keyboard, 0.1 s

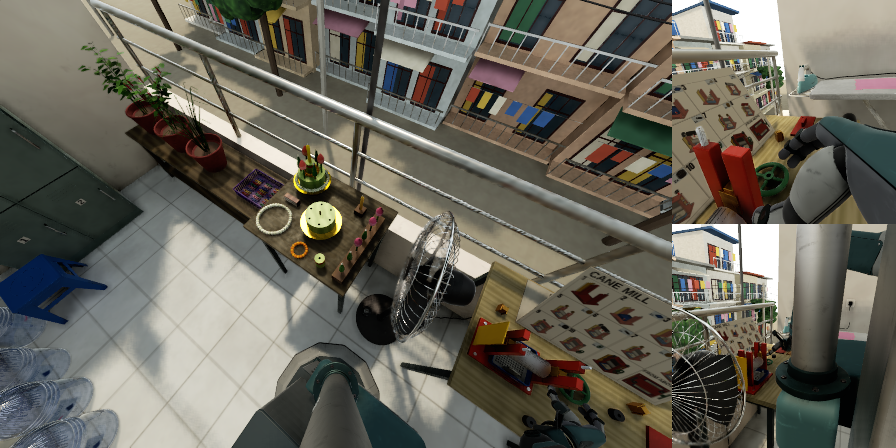R 624 764 -117, 45 65 61, 84 -9 -53, 61, tips 15 9 124, 21 85 126, 4 85 125. Base. Head 125 61. Camera 895, 0 87 49, 100 0 0

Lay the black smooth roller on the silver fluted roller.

> d5 s7 k6 q3 j2
